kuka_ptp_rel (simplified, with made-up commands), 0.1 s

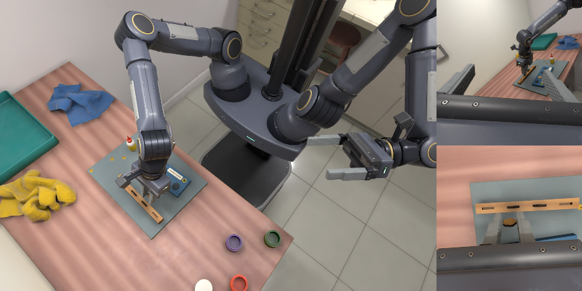R joints 2 59 43 80 106 -64 60, 594 -21 78, 32 1 -95, 2 -100 -1, 23. L joints 27 -18 -27 124 63 88 32, 313 292 349, 69 -72 -7, -67 -60 -44, 110. Torso joints 484. Base. Camera 681 280 841, -41 -30 -86, -66 75 5

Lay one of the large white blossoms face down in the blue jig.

R: PTP_REL {A1 1.26, A2 -2.90, A3 -1.27, A4 5.87, A5 -4.80, A6 4.12, A7 5.27}
R: GRIP(21.0)
